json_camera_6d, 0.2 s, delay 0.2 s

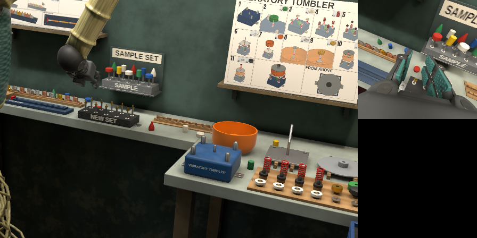R -313 -138 1672, 6 21 98, 98 17 -9, 34. Camera 520, 8 -95 -30
{"arm": {"position": [-0.313, -0.138, 1.672], "rotation": [0.185, -0.963, 0.195, 0.981, 0.169, -0.094], "gripper": 0.034}}

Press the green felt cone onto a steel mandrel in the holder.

{"arm": {"position": [-0.391, -0.146, 1.738], "rotation": [0.238, -0.901, 0.364, 0.967, 0.183, -0.177], "gripper": 0.034}}
